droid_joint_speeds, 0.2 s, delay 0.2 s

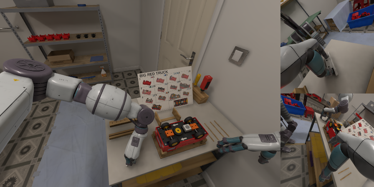R joints 113 103 -112 122 113 -52 -66, 406 -452 118, 0 0 -100, 34 94 0, 119, tips 18 -19 150, 31 140 150, 6 144 153. L joints 108 25 -119 111 112 -78 -119, 425 43 20, -1 0 -100, 96 -28 -1, 31, tips 22 -20 153, 22 -87 154, 9 -55 79. Torso joints 490. Base. Camera 193 1 664, 76 2 -66, 2 -100 0

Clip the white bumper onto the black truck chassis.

[0.00, 0.00, 0.00, 0.00, 0.00, 0.00, -0.01, 0.00, 0.000, 0.000, 0.000, 0.000, 0.000, 0.000, 0.000, 0.000, 0.000, 0.05, 0.02, 0.05, 0.04, 0.07, -0.06, 0.02, 0.87, 0.000, 0.000, 0.000, 0.000, 0.000, 0.000, 0.000, 0.000, 0.000, 0.000, 0.000, 0.000, 0.00]
